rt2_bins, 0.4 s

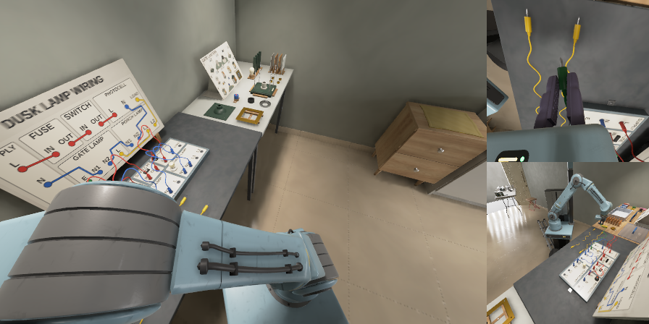R 121 531 147, -19 6 -98, 28 96 0, 12. Base. Camera 15 165 677, 63 -17 -76, -26 -97 0

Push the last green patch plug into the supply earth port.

0 169 116 156 111 74 140 255 128 128 128
